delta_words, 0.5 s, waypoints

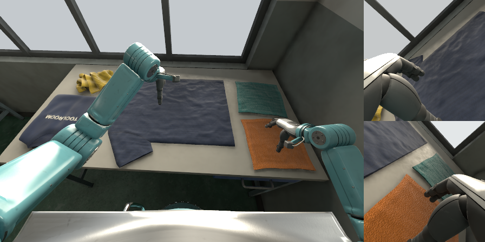R 396 536 291, 0 100 0, 0 0 100, 96, tips 15 -12 123, 21 106 124, 4 106 125. L -85 399 430, 0 100 0, 0 0 -100, 96, tips 15 12 123, 21 -106 124, 4 -106 125. Base. Head 0 55. Camera 1383, 0 82 57, 100 0 0

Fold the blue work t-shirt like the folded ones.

R left 42 down 1 away 10 close 35t500522501i500478501m500477500 L left 60 down 21 near 65 close 35t500478501i500522501m500523500 B500500500 E500499
